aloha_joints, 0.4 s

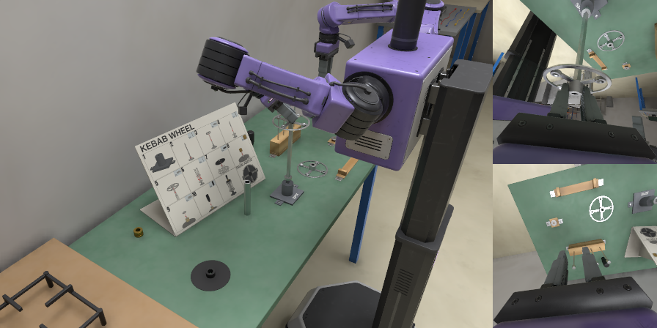R joints 166 81 19 129 -45 -107 76, 381 -329 326, 0 0 -100, 0 100 0, 30. L joints 116 33 56 111 -5 -70 -75, 335 10 310, -53 -46 -71, 66 -75 -1, 25. Torso joints 813. Base. Camera -180 1020 865, 47 -69 -55, -83 -56 0
[2.030, 0.576, 0.985, 1.946, -0.090, -1.220, -1.309, 0.27, 2.903, 1.406, 0.339, 2.256, -0.794, -1.869, 1.326, 0.32, 0.813, 0.000, 0.000, 0.000]

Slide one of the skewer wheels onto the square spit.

[2.009, 0.569, 0.975, 1.941, -0.108, -1.200, -1.329, 0.01, 2.904, 1.406, 0.338, 2.256, -0.794, -1.870, 1.327, 0.32, 0.813, 0.000, 0.000, 0.000]
